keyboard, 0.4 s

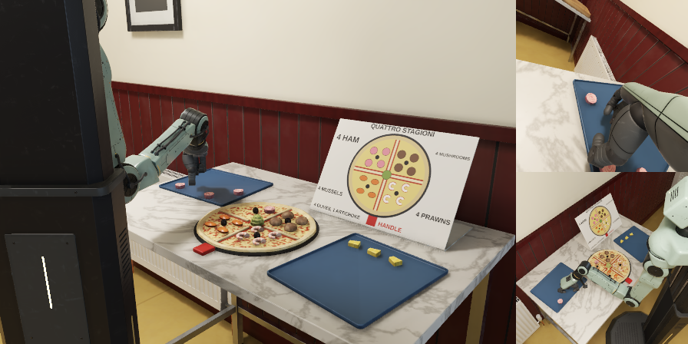R -229 486 1468, 1 100 -1, -13 1 99, 27, tips 22 24 129, 22 88 130, 8 53 89, -13 49 79. Base. Camera 1390, 0 29 96, 100 1 0

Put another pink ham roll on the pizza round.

> a44 f15 w56 q12 x1
